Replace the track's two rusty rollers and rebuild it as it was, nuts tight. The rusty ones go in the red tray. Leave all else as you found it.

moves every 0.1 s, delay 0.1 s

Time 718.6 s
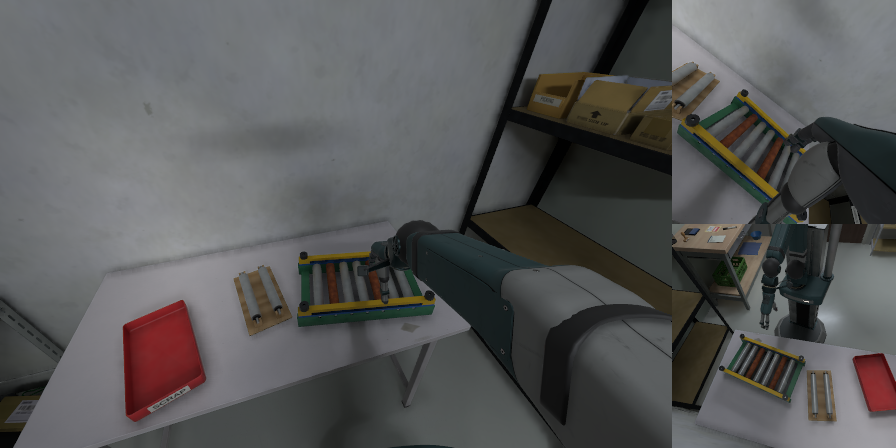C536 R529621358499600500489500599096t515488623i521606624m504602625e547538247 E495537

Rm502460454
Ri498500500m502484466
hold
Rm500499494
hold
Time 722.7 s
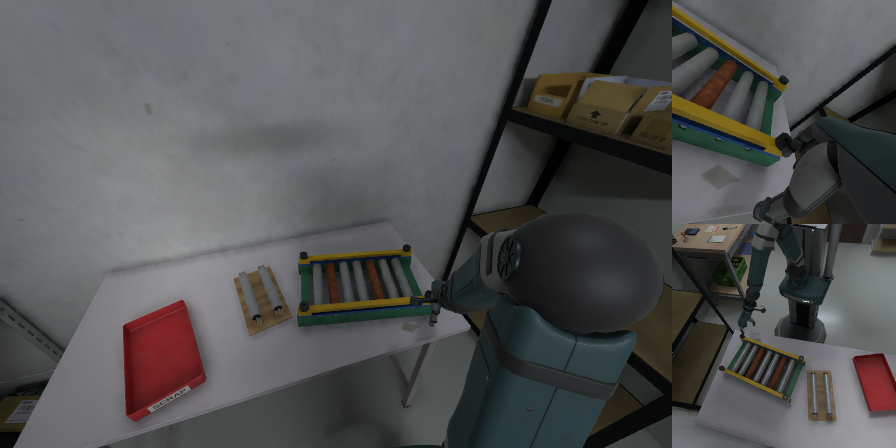C536 R575664368500600500531500595045t515504625i515584625m506544574e553541289 E495537

R506500516i501507500
R501500516500499500500i501509500
R499500511i502507500
Ri503504500
hold
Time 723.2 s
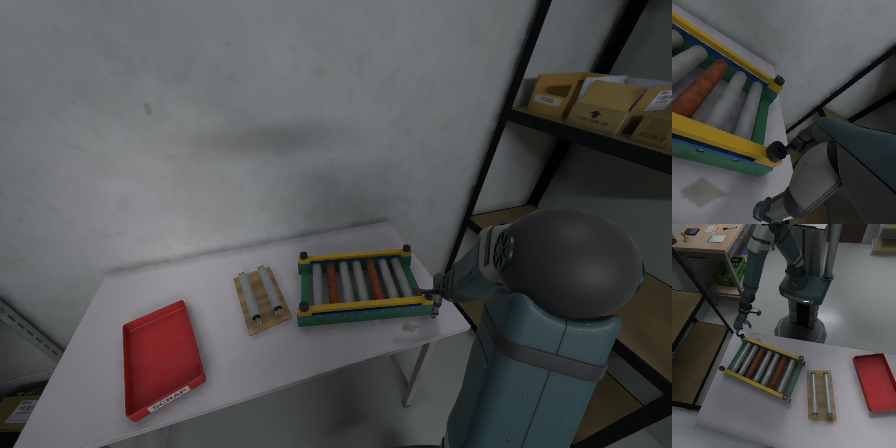C536 R577664374500600500531500595049t515504625i515592625m506544574e555543293 E495537

Ri501500500
R498500501i500499500
R494500504500498500500i500498500
R489499507500497500500i500497500
R486500505500497500500
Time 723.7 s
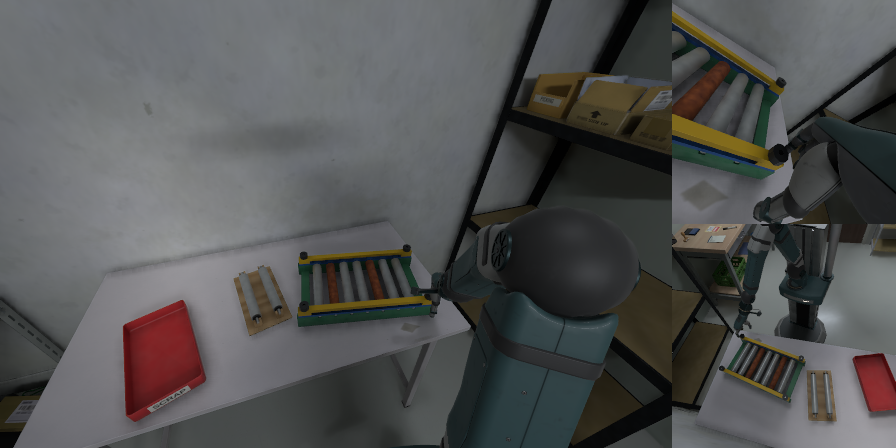C536 R576664375500600500530500596050t515504625i515593625m506544574e554543294 E495537

R485500499500497500500i501496500
R486500493500497500500i501495500
R488500489
R494500485i500493501
R499500483i499494501
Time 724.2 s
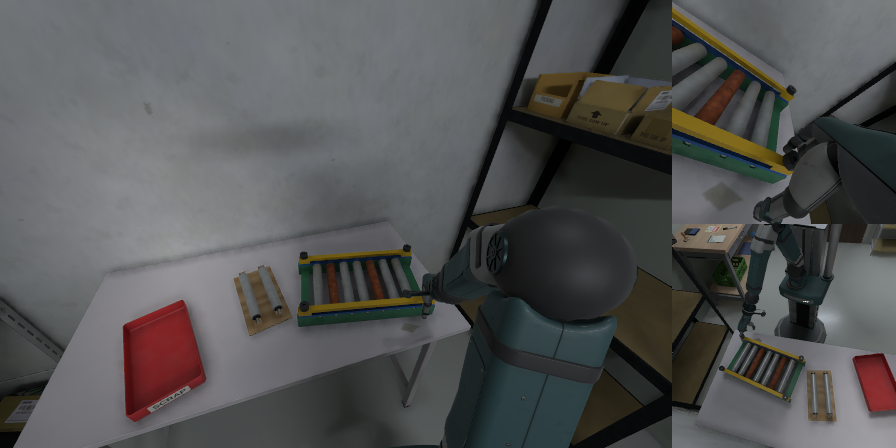C536 R570664373500600500525500597049t515504625i517591625m506544574e553542293 E495537

R506500485500502500500
R511500488500504500500i498498500
R515500494500505500500
R516500501499504500500i499502500
R514500508499503500500i500503500
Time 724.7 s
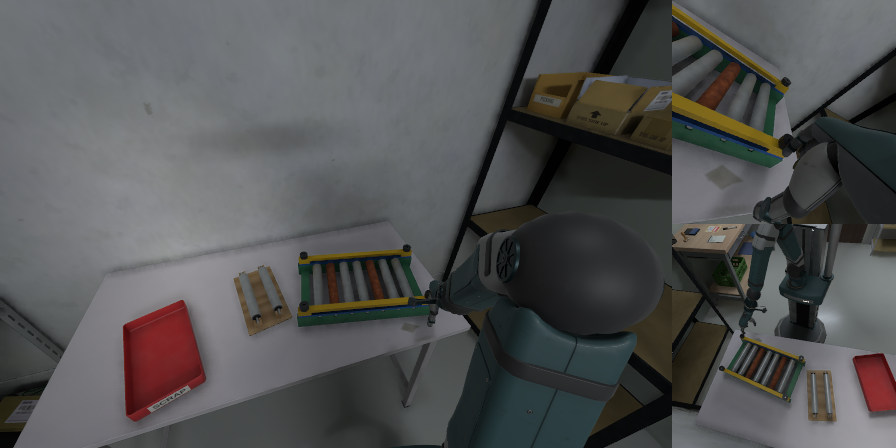C536 R574664368500600500530500595046t515504625i515586626m506544574e553541289 E495537

R510500513i500505500
R505500515500500500500i501506500
R500500517500498500500i501508499
R494500515500497500500i502508499
R488500512500496500500i503504499
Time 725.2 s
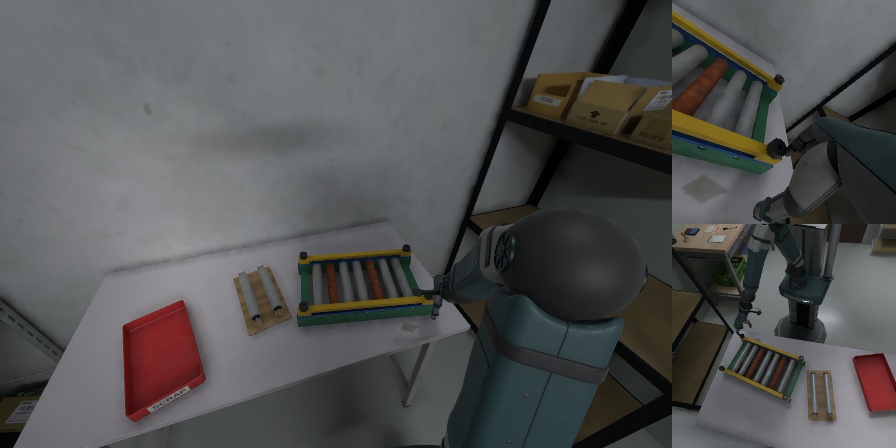C536 R577664374500600500531500595048t515504625i513591625m506544574e554542293 E495537

R485499505501496500500i503501500
R484499500501496500500i502499501
R486500494500497500500i501497501
R488500489500498500500i501495501
R493500486i500494501
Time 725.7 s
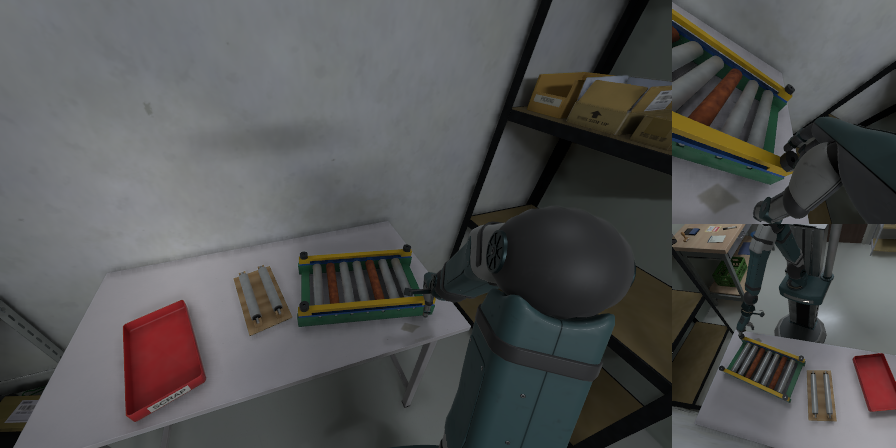C536 R571664374500600500526500597051t515504625i517595625m506544574e553542293 E495537

R499500484500501500500i499494500
R506500485500503500500i499494500
R511500488500504500500i498496500
R515500495500504500500
R516500501499504500500i498500500
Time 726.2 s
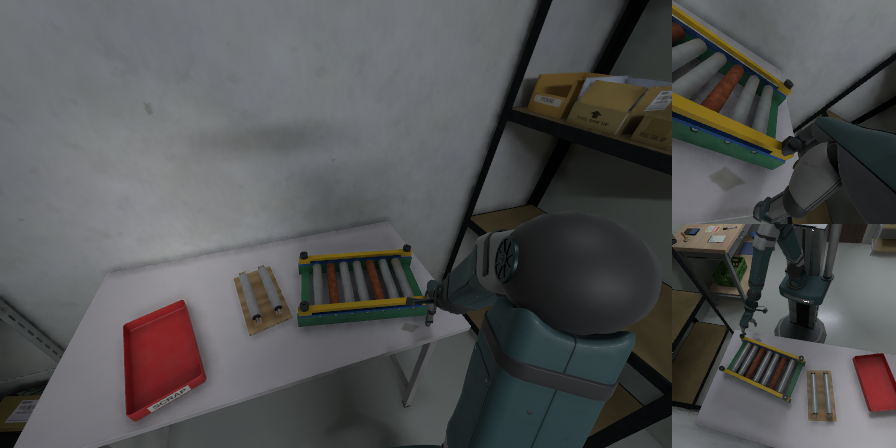C536 R572664368500600501529499596047t515504625i516587626m506544574e552541289 E495537

R514500508i499502500
R511500513500501500500i499505500
R506500516
R501501516500499500500i501509499
R498500511i502508499
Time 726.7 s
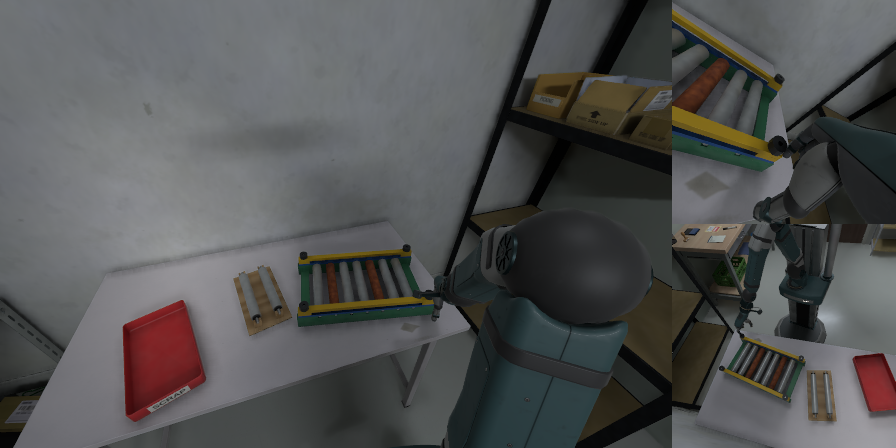C536 R577664372500600500532500595047t515504625i513587626m506544574e554542292 E495537

hold
Ri502502500
Ri502500500
R498500501i502499500
R494500504500498500500i501498500
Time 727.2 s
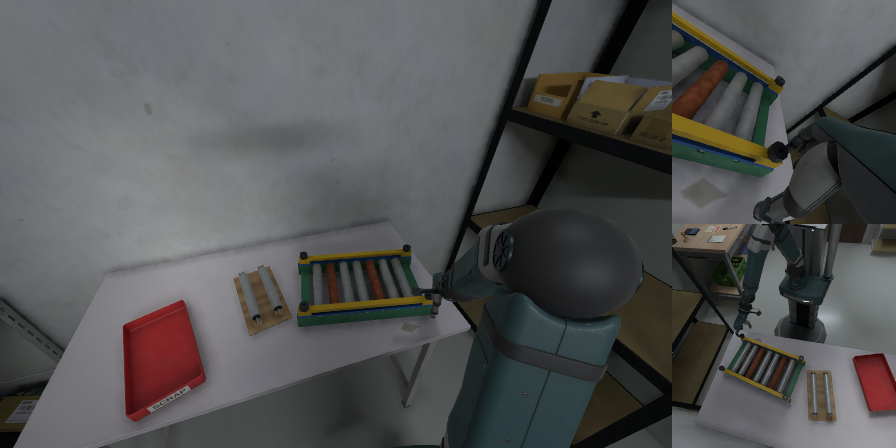C536 R577664374500600500531500595050t515504625i515593625m506544574e555543294 E495537

R490500507500497500500i501497501
R487500504500496500500i500496501
R485500499500497500500i500495501
R486500493500497500500i500494501
R488500489
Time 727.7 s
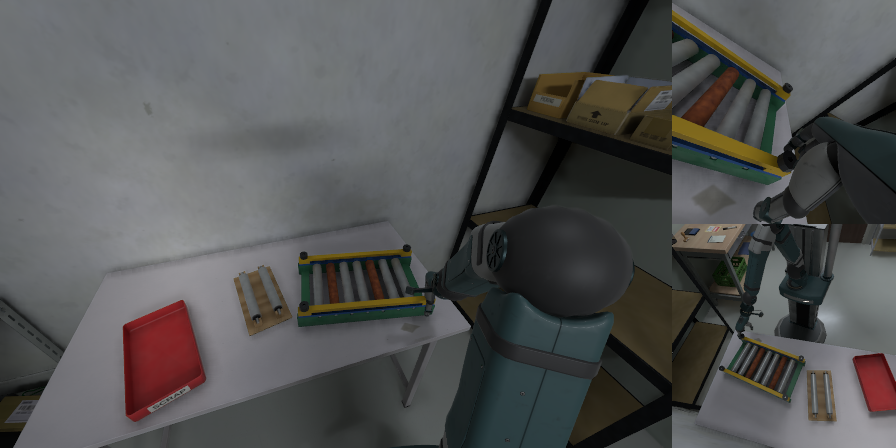C536 R572664375500600500526500596050t515504625i516593625m506544574e553543294 E495537

R494500485i500492501
R500500483500501500500i499493500
R506500485500503500500i499495500
R511500488500504500500
R514500495500504500500i499502500
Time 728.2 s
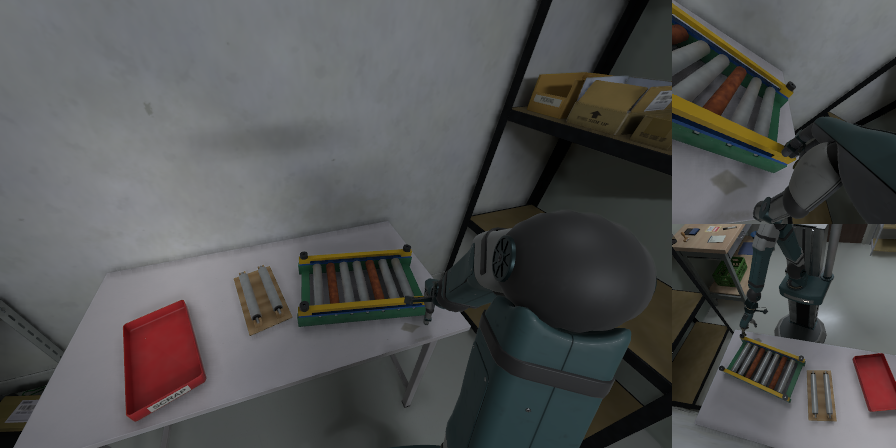C536 R571664368500600500527500596046t515504625i516586626m506544574e552541290 E495537

R515500501500504500500i500503500
R514500508i500504500
R511500512i500505499
R506500516i500508499
R500501517500499500500i501510499
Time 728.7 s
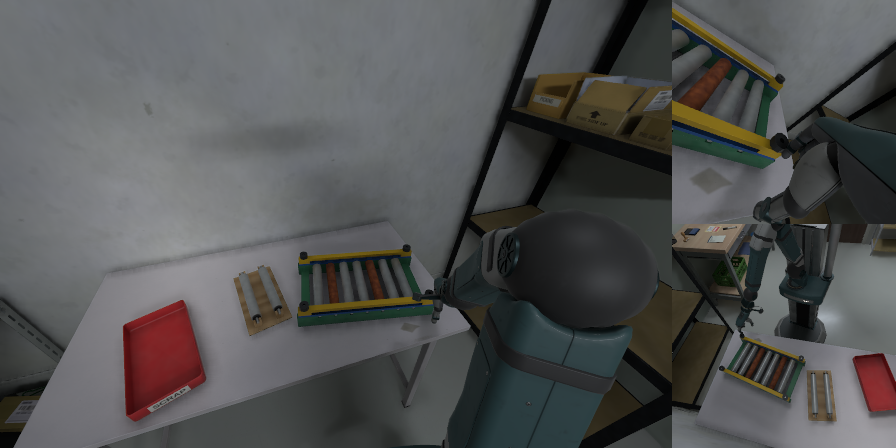C536 R577664371500600500532500595045t515504625i514584626m506544574e554542291 E495537

R493500515500497500500i502508499
R488500511500496500500
R485500506500496500500
R485500500500496500500i502498501
R486500494i501497501
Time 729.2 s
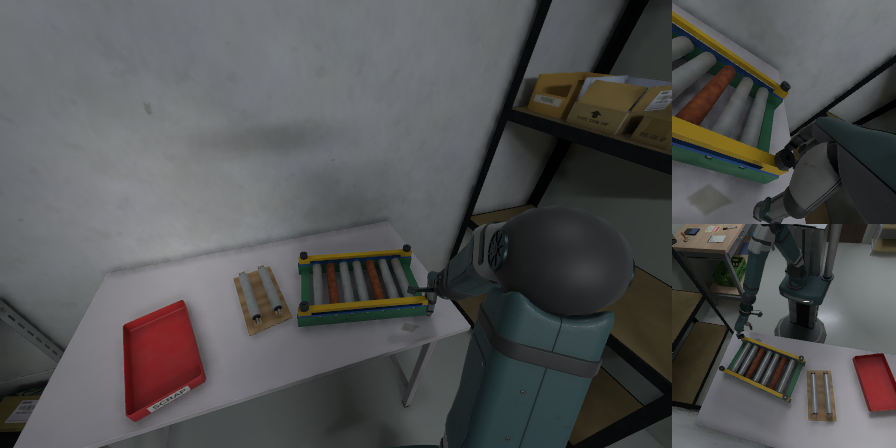C536 R573664376500600500527500596050t515504625i515595624m506544574e554543294 E495537

R488499489i500496501
R494500486i499496501
R499500484i499495501
R506500485500502500500
R511500488500504500500
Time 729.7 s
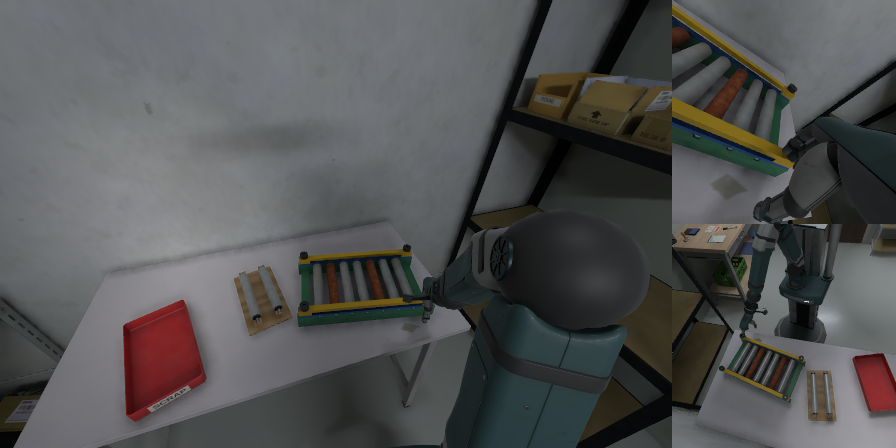C536 R570664369500600500526500597048t515504625i516589626m506544574e552541290 E495537

R515500495500504500500i499500500
R515500501500504500500i499501499
R511500502
R504500501i500503499
hold
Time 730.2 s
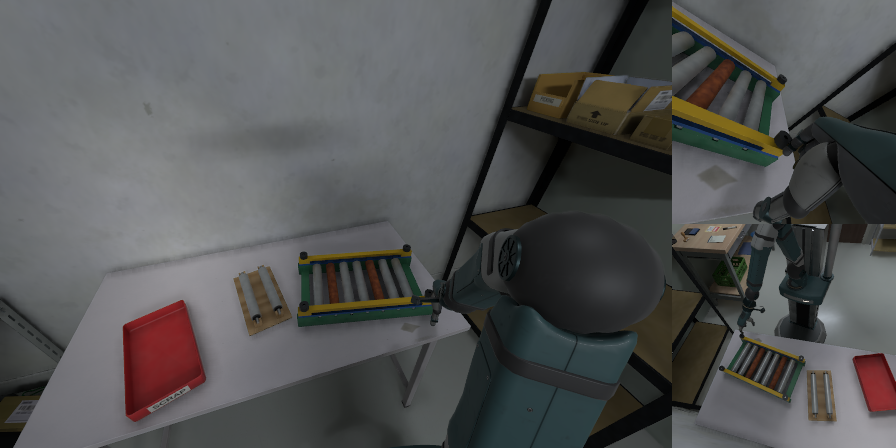C536 R575664368500600500531500595047t515504625i515588625m506544574e553541289 E495537

R500500500i500501500
hold
R502500503
R505500508
R506500513
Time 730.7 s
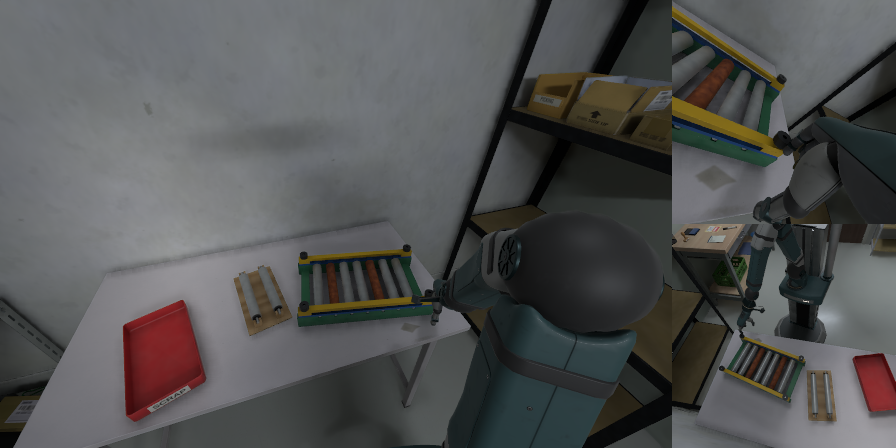C536 R576664369500600500532500595048t515504625i515589625m506544574e554541290 E495537

R503501515
R497500515500498500500i502502501
R491501513500497500500
R488500508500497500500
R486500502500497500500
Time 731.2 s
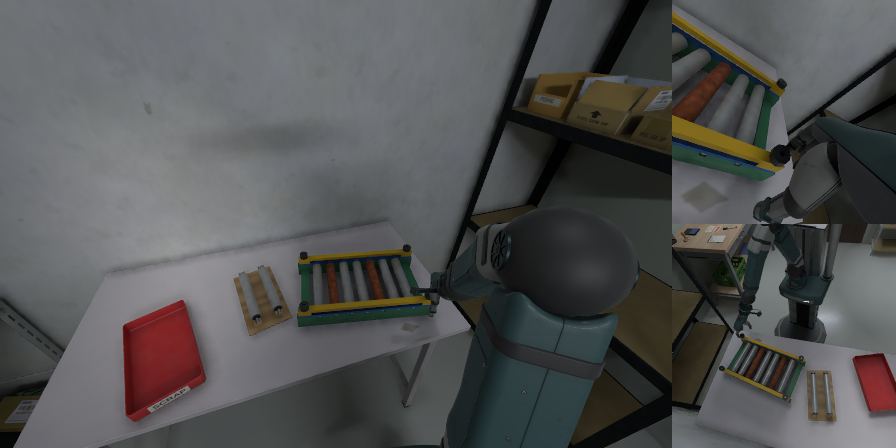C536 R575664376500600500529500596049t515504625i516592626m506544574e554543294 E495537

R485500497500497500500i500497500
R487500492500497500500i500496500
R491500487
R496500484i499496500
R502500484500502500500
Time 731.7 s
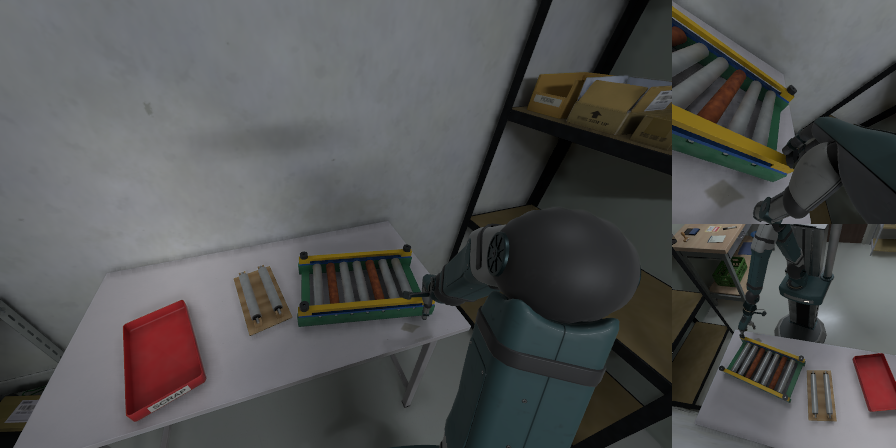C536 R569664372500600500525500597048t515504625i516589626m506544574e552542292 E495537

R508500487500503500500
R512500491499504500500i499501500
R514500497499504500500
R516500504500504500500i500502500
R517500509500504500500
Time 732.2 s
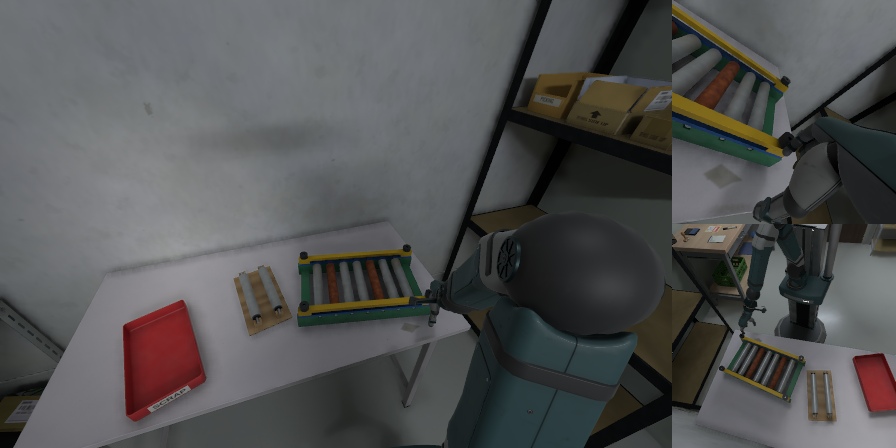C536 R574664368500600500530500595047t515504625i515587626m506544574e553541289 E495537

R515500514
R508500519500500500500
R502500519t500509500i500491500
R499500514500498500500t500510500i500490500
R498500511t500509500i500490500
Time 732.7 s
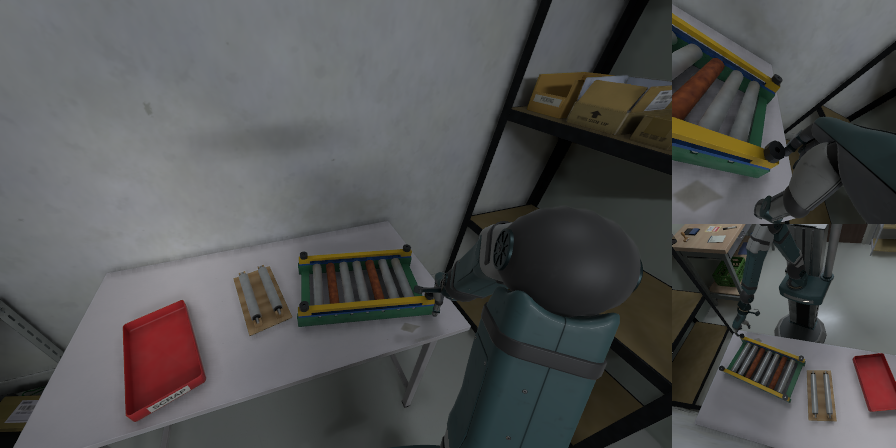C536 R579664376500600500532500595041t515508625i515584626m506544574e555543294 E495537

R496500513500498500500t500507500i500496500
R495500515500498500500t500502500i500496500
R495500512500498500500t500502500
R497500507t500500499i500497499
Rt500507499i500492499m500500498
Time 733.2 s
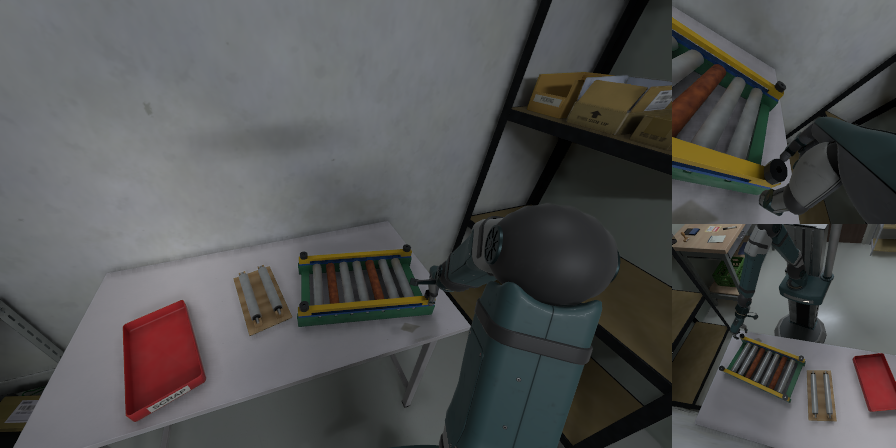C536 R577664382500600499529501596029t515516625i515576626m506544574e555545298 E495537

Rt500502500i500501500m499500500
Ri500502500
Rm500500501
Rt500501500i499500500
Rt500501500i500499500
Rt500506500i500496500
Ri500495500
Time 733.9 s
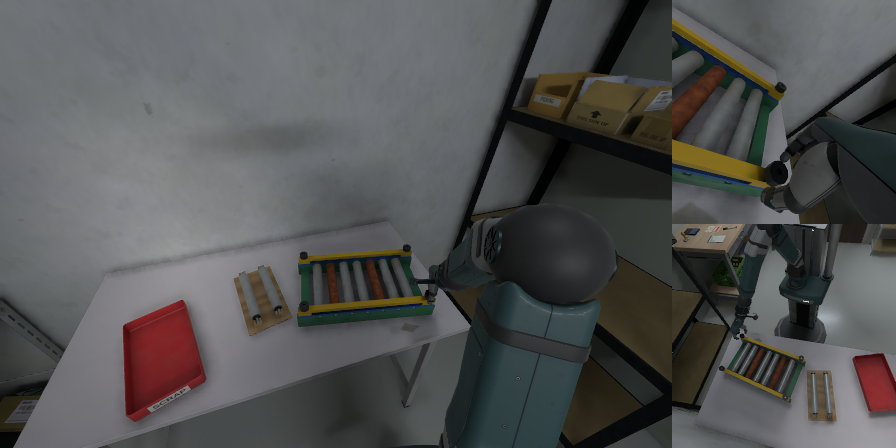C536 R577664382500600500529500596025t515519625i515575625m506544574e555545299 E495537

R500500501t500505500
Rt500505500i500496500
Rt500505500i500495500
Rt500505500i500495500
Rt500499500i500495500
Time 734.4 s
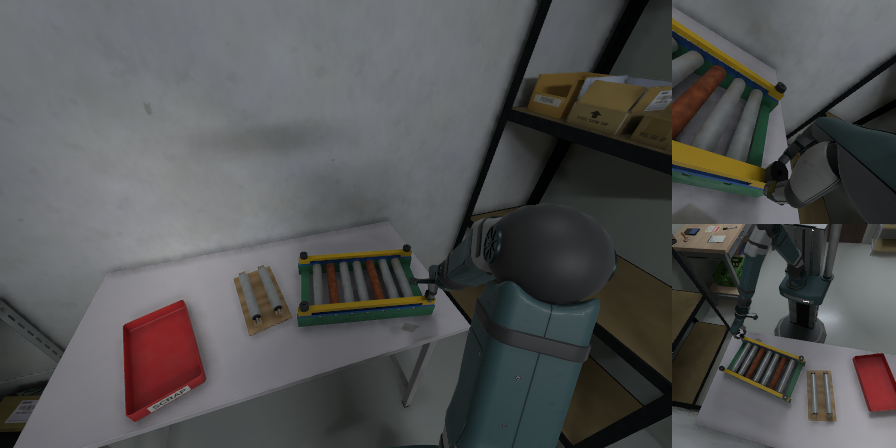C536 R577664383500600500529501596014t515527625i515568625m506544574e555545299 E495537

Rt500503499i500498499
Rt500511497i501491498m500500498
Rt501519494i502485495m500500497
R500498500t502521493i503482494m500500497
R500497500i503482494m500500497
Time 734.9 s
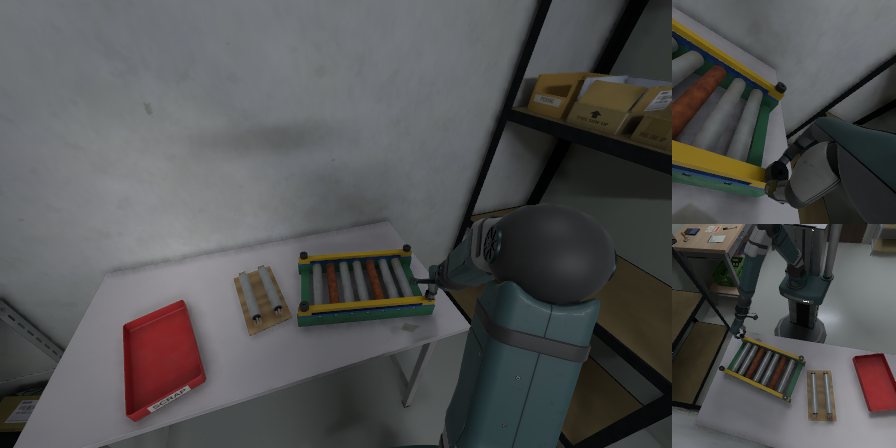C536 R577664382500600500529501596011t515528624i515565625m506544572e555545299 E495537

R500494500t502520494m500500497
R500492500m500500497
R500491500m500500497
R500493500
R500495500m500500497
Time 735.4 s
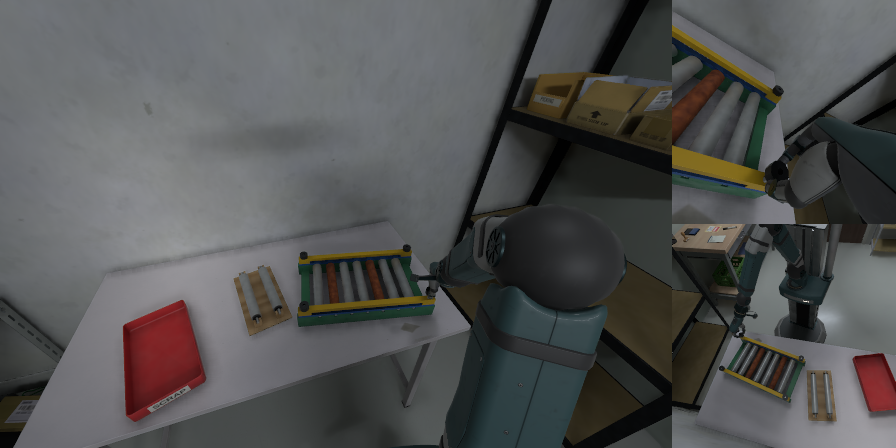C536 R577661382500600500529500596011t515529624i516565625m506544567e555544297 E495537

hold
Rm500500497
hold
hold
R507500499500501500500m500501499
R515501497500503500500
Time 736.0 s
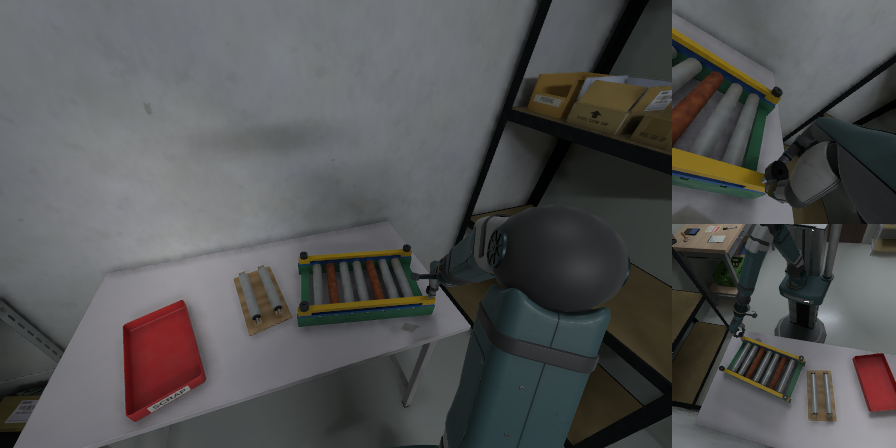C536 R577660382500600500529500596011t515529624i516565625m506544564e555543296 E495537

R528503494500506500500
R538506491501509500500
R538517491501509500500
R531529493500507500500
R519540496
